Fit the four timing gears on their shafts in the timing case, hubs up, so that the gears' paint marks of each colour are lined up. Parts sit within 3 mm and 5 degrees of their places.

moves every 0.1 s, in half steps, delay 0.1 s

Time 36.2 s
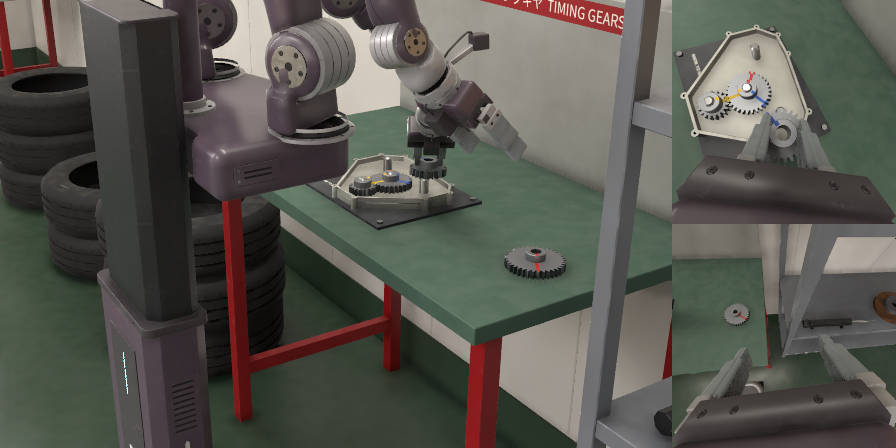C523 R563618589564573524552481417094e503512590 L551672734499578562600500502037e504576687

L489514545504462498500
L492514535502476498500
L494508517
hold
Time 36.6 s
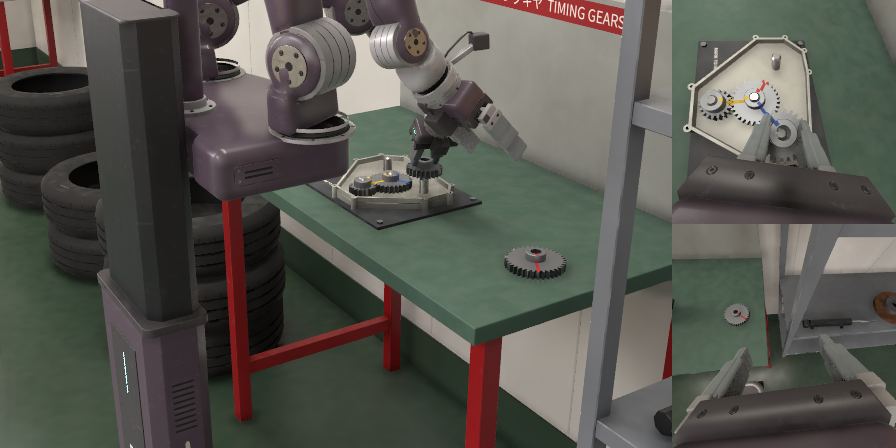C523 R563618590564573524553481417094e503512590 L549676743483577561596499527037e510585693

L498494498502500500500
hold
hold
L498498500
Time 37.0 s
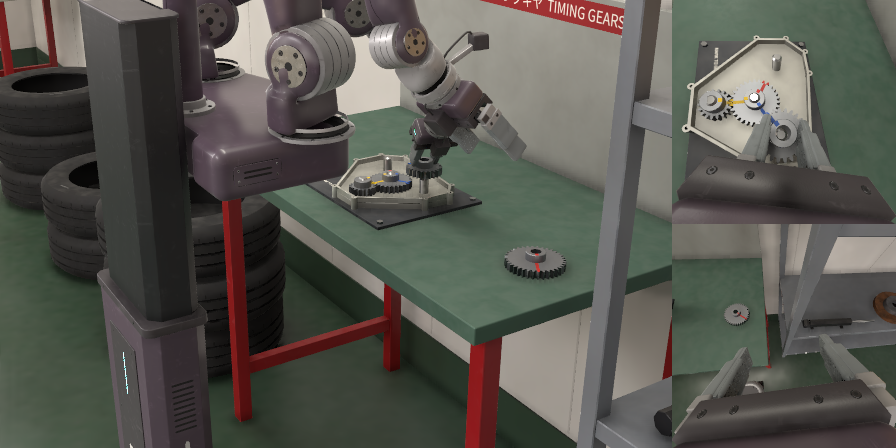C523 R563618589564573524552481417094e503512590 L549676743483577562596499528037e510586693

L498502500
L498504500500500498500
L500506500
L500506500
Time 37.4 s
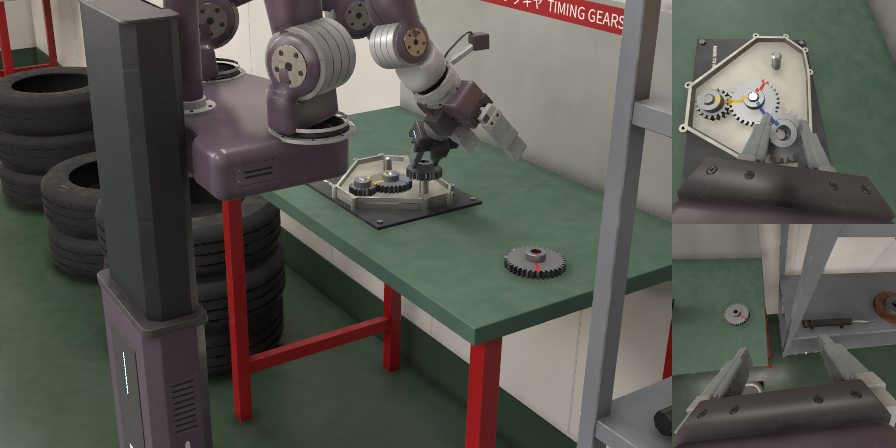C523 R563618589564573524552481417094e503512590 L550677743483577562596499527037e510587693

L498508500
L498508500
L498508498
L498506498
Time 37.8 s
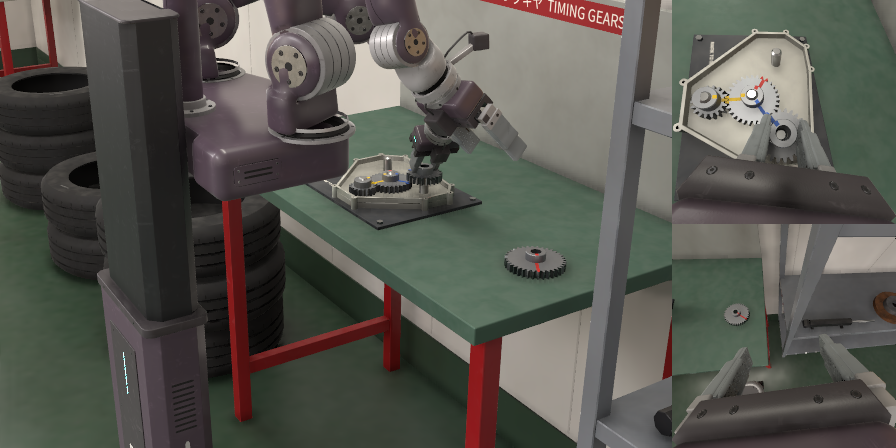C523 R563618589564573524552481417094e503512590 L550680743483577562596499528037e510589694

L498506500
L498506500
L498508498
L498508498
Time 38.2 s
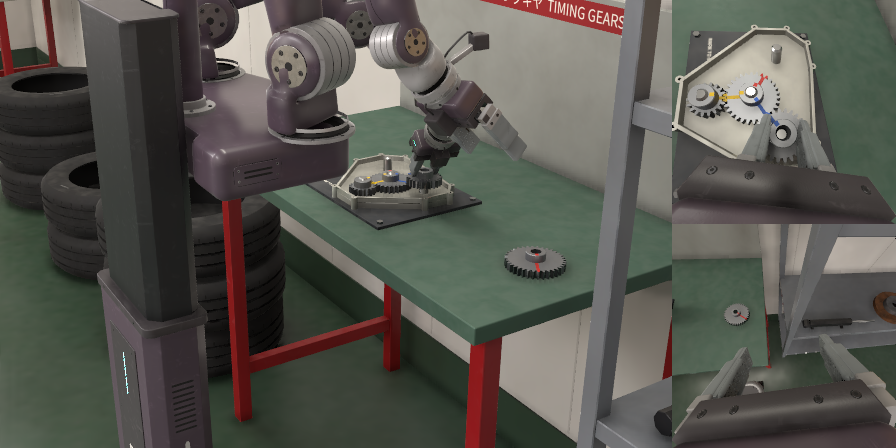C523 R563618589564573524552481417094e503512590 L550683743483577562596499528037e510592694

L498508500
L498506500
L498506498
L500506498
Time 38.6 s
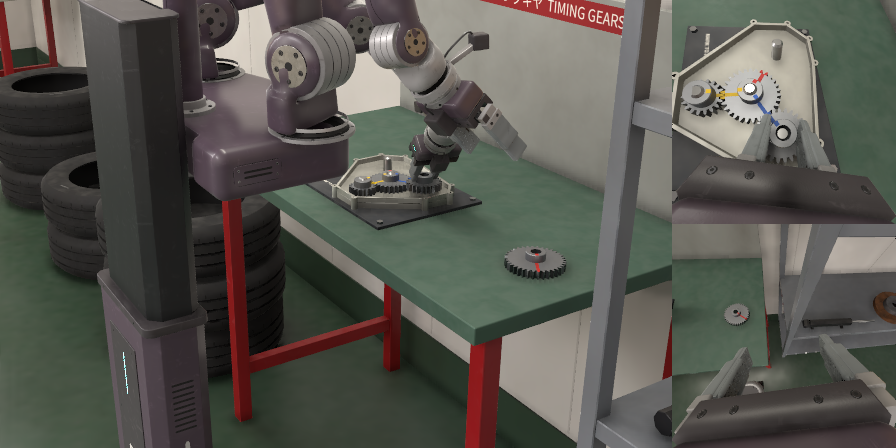C523 R563618589564573524552481417094e503512590 L550685743483577562596499528037e511594694

L500506500
L500506500
L500502500
L500500500
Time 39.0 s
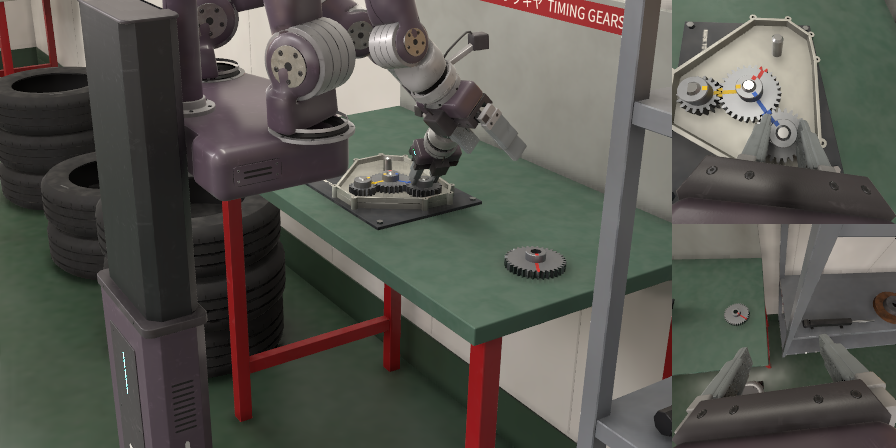C523 R563618589564573524552481417094e503512590 L550687743483577562596499528037e511596694

hold
hold
L498496500
hold
